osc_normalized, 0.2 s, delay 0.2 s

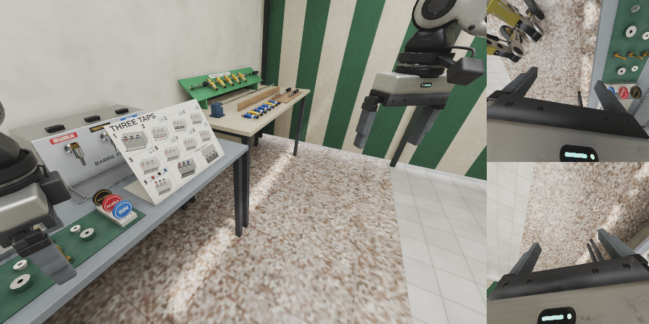R 440 -339 1068, 0 0 -100, 0 100 0, 110. L 348 251 964, 1 0 -100, 78 62 0, 110. Base. Head -7 31. Camera 129 -11 1228, 85 -10 -52, -12 -99 0

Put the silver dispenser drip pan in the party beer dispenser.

[0.000, 0.000, 0.000, 0.000, 0.000, 0.000, -1.00, 0.000, 0.000, 0.000, 0.000, 0.000, 0.000, -1.00, 0.392, 0.022, 0.187, 0.000, 0.000]
